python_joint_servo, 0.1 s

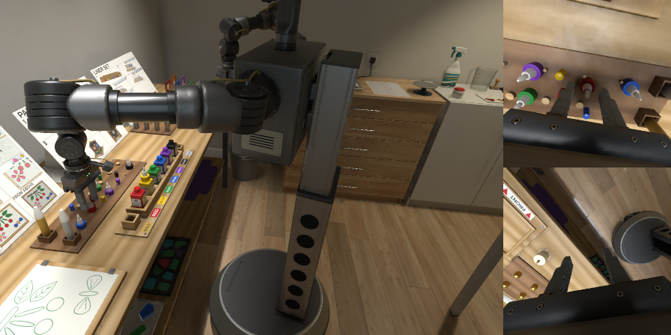R joints 128 63 -132 120 -76 10 -117, 416 -443 174, 0 0 -100, -98 18 0, 50. L joints 96 39 -121 90 -63 5 -28, 545 344 36, 0 0 -100, -18 98 0, 41. Torso joints 729. Base. Camera -164 882 668, 26 -80 -54, -94 -34 5
right.servo_j([2.240, 1.097, -2.308, 2.097, -1.320, 0.182, -2.046])
right.gripper.move(0.050)
left.servo_j([1.679, 0.675, -2.111, 1.579, -1.104, 0.082, -0.487])
left.gripper.move(0.041)
torso.move(0.729)
base.move(0.000, 0.000, 0.000)

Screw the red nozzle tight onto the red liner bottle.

right.servo_j([2.240, 1.097, -2.308, 2.099, -1.320, 0.182, -2.045])
left.servo_j([1.639, 0.676, -2.112, 1.563, -1.069, 0.055, -0.500])
left.gripper.move(0.015)
